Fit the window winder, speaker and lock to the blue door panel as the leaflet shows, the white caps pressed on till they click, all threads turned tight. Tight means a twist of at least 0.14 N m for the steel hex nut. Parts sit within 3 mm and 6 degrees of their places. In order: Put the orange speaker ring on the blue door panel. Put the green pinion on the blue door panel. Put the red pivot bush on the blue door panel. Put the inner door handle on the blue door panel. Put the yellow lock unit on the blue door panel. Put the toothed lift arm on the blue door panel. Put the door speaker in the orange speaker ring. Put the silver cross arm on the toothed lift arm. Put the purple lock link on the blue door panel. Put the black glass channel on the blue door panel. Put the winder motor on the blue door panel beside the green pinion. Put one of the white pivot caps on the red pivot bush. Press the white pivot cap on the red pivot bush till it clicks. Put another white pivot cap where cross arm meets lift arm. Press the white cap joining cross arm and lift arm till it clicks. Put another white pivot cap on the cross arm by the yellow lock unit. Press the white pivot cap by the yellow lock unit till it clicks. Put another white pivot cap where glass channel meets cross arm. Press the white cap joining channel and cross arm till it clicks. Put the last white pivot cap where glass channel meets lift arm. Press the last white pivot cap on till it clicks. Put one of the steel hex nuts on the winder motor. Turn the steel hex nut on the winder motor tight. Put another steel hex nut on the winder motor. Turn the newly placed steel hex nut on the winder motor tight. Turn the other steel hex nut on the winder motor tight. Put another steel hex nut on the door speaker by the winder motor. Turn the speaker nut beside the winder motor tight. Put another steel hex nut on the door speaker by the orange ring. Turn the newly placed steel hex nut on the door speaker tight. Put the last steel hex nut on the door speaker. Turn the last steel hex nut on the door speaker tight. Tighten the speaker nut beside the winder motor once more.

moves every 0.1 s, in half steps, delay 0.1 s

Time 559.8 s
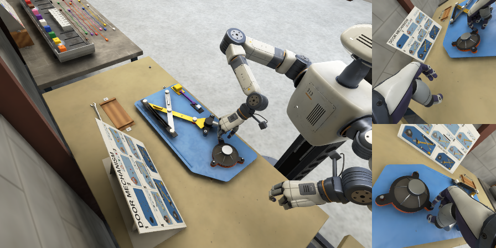C550 R560689392499600500404499473019t515526624i514576626m507544574r490540566l478539559e564618477 L594664311500600501598500482047t515484624i524422625m506422625r490459566l479461560e688638268

R513502515i501488498
R509500503i502489498
R504500493i501495499
R501500483i500502500
R498500480i499504501
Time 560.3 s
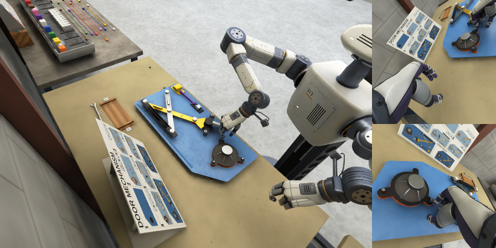C550 R563689393500600500404500473012t515526624i516563624m507544574r490540566l478539559e564618477 L594663311500600500598500482047t515484624i524422625m506422625r490459566l479461560e688638268

R495500476
R490500474i499507502
R489502476i499509502
R487502485i499512502
R486500496i498514503
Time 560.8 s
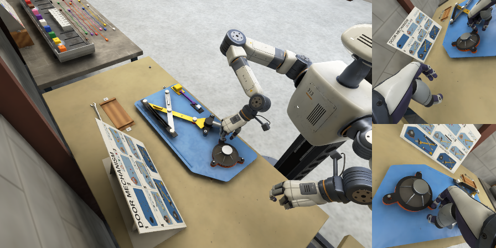C550 R562689387500600500404500473013t515526624i516563625m507544574r490540566l478539559e563619472 L594663311500600500598500482047t515484624i524422625m506422625r490459566l479461560e688638268

R492500507i498511502e502494508
R497502518e504494513
R503500522i500498499
R506500525i500495499
R508500527i500491498
